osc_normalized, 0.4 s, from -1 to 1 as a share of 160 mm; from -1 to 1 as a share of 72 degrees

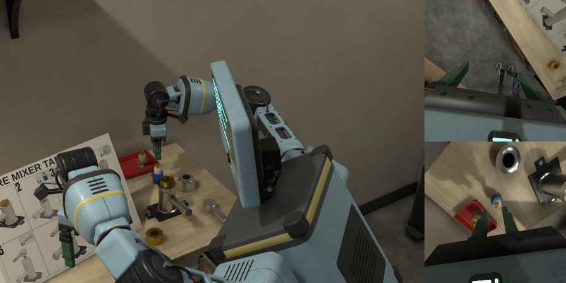R 583 -334 111, 0 -1 -100, -51 86 -1, 30. L 484 286 258, 0 0 -100, 0 -100 0, 110. Base. Camera -88 1168 1157, 26 -81 -52, -94 -33 4

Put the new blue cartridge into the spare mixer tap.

[-0.018, 0.009, -0.061, 0.001, -0.001, -0.048, 0.46, 0.000, 0.000, 0.000, 0.000, 0.000, 0.000, -1.00, 0.000, 0.000, 0.000]
